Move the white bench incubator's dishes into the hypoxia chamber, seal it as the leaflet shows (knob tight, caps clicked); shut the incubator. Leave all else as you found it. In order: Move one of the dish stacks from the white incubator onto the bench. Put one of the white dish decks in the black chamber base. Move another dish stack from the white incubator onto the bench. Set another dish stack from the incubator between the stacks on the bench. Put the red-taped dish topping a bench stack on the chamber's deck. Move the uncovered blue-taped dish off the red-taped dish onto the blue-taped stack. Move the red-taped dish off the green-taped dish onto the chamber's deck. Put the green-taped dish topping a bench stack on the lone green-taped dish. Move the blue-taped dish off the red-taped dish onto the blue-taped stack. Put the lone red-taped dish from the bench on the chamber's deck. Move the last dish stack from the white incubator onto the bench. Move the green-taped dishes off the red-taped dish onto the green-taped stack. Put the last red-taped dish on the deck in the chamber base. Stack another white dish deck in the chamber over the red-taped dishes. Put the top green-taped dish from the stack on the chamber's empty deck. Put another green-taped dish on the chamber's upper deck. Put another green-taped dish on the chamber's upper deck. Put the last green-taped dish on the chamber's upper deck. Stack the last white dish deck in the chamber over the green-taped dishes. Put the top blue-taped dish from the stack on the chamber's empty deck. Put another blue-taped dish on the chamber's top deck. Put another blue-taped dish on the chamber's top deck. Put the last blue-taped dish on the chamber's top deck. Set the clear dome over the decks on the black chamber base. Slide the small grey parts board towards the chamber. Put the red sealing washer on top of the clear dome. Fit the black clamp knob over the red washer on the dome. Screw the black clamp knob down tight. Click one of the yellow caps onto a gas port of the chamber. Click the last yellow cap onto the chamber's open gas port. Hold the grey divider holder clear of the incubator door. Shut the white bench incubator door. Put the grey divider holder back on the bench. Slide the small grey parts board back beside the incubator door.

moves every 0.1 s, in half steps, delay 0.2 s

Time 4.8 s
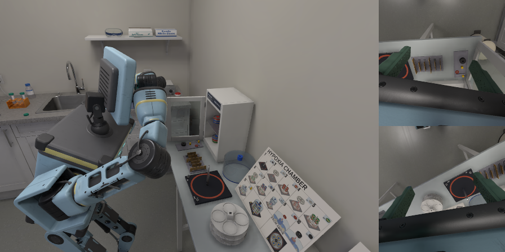C530 R467617437500600500502500600110e477596370 L463643521500600501502499600110e404603569

hold
R498492499 L500492500e507508508
R496474500501500498500e497484505 L497476501501500498500e516510514
R495458502e490468507 L497460501e514494513
R497454501499500497500e488460503 L497454501499500497500e507474508
R501462498e487460499 L500460500500500500500e501460503
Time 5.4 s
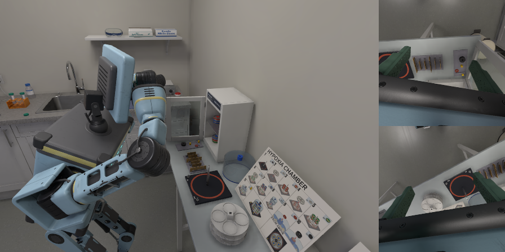C530 R466610437502600500502500600110e476592370 L463636521501600501502499600110e407603571

R504480500501500503500e492476494 L503478499e502464501
R509500500500500504500 L504500500500500504500e506486501
R507506499
hold
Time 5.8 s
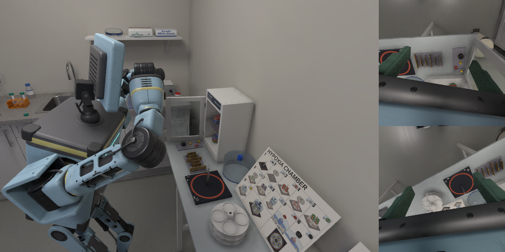C530 R467606437501600500502500600110e474587370 L463633521500600501502499600110e407596571

hold
hold
B501499501
B503496507
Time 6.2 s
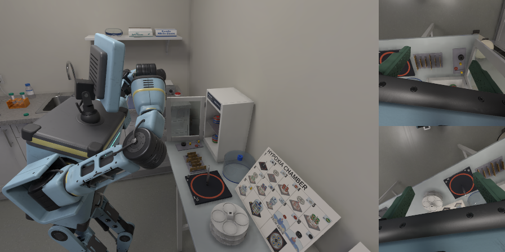C530 R467607437500600500502500600110e475587370 L463633521500600501502499600110e407597571

B507490517
R501500498 B511484528
B516479537
B520475545
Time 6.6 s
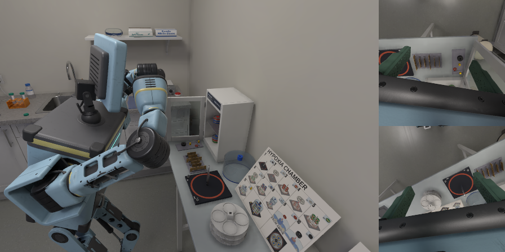C530 R469607437501600500497500600110e480587370 L461633521500600501497499600110e403597568

B523472552
B525469558
B527467561
B528465563
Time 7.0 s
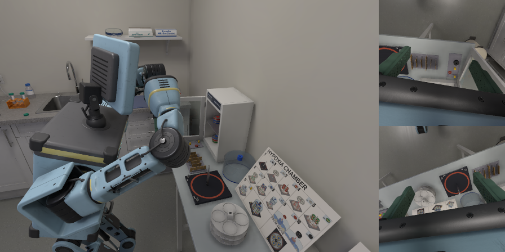C530 R477607437500600500482500598110e497587372 L456633519499600501482499598110e392597556

B528465564
B527466563
B525468559
B523471554
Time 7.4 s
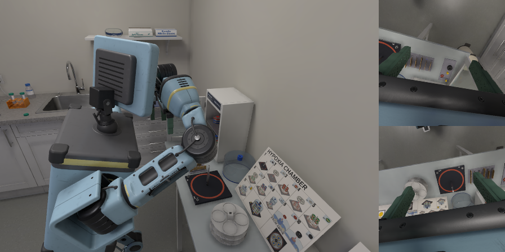C530 R486607438500600500464500593110e519587379 L451633514499600501464499593110e380597539

B521474548
B518478540
B513483532
B509488522
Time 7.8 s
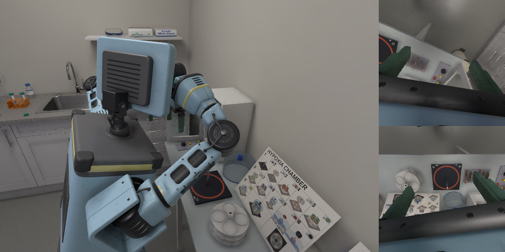C530 R494607440500600500449500586110e534587386 L447633510499600501449499586110e374597525

B505494512
hold
hold
hold
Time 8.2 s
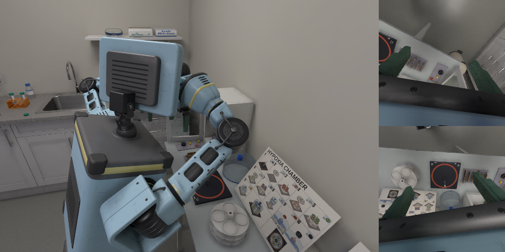C530 R495607441500600500447500585110e538587389 L446633510499600501446499584110e372597521

hold
hold
hold
hold
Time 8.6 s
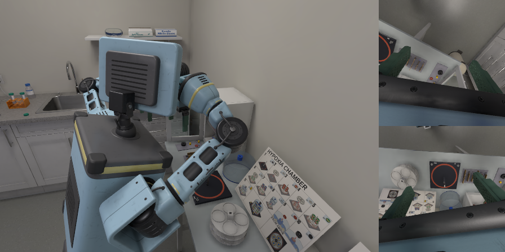C530 R495607441500600500447500585110e538587389 L446633510499600500447499585110e372597521

L500500500
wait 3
L502502496498498499500
L506504492493494497500
L512504488488488492500
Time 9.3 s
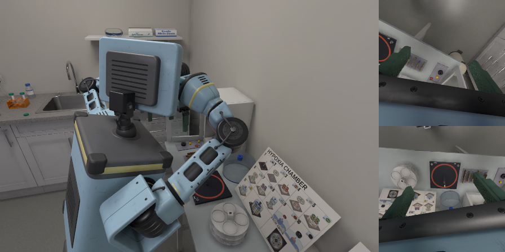C530 R495607441500600500447500585110e538587389 L446633509499600500446500584110e372597521

L517504483485482491500e496508500
L522504477478478490500e491508500
L527504471473474487500e495514502
L531502466467468485500e494522504
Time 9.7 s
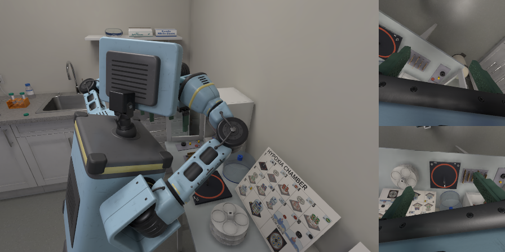C530 R495607441500600500447500585110e538587389 L449634506506599489437513576110e371599521

L538498462460464486500e496522505
L543488460453460487500e494520504
L548482459448454489500e495528506
L552474460443450491500e494536508
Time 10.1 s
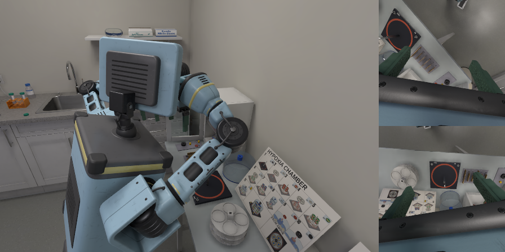C530 R495607441500600500447500585110e538587389 L456634499520593469424535554110e370603522

L554466466435448494500e497536507
L559456473428446497500e497534507
L562446481421446503500e500536509
L563440492415446507500e502540510
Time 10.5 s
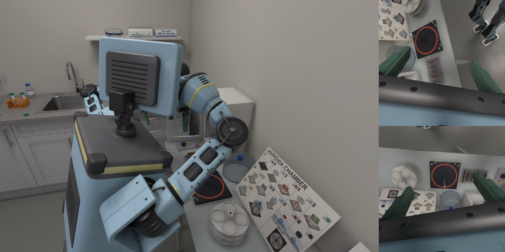C530 R495607441500600500447500585110e538587389 L468628491543571444415553502110e369609523

L565436506408446512500e502540510
L565434522402450516500e507536510
L564440537396454520500e511534510
L564444552392456522500e511534510
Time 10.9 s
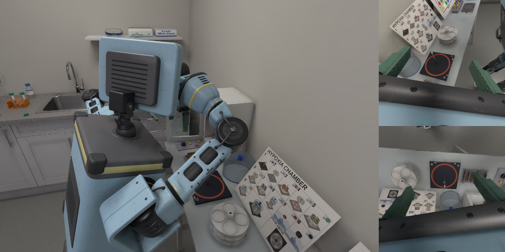C530 R495607441500600500447500585110e538587389 L481615491566533433425527440110e370617525

L562456565391460526500e515536509
L561468577388464527500e518534513
L559488585384468530500e519532511
L558504589384470530500e522528510
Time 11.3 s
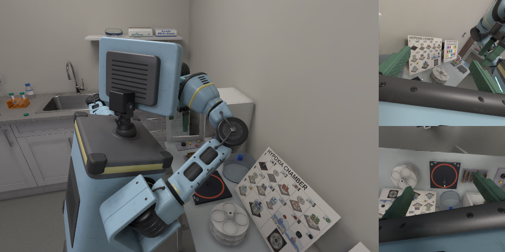C530 R495607441500600500447500585110e538587389 L495605503585495447450457425110e373625527

L556526588387474529500e522528510
L553542585389474530500
L548560578392476529500
L543574569396476528500
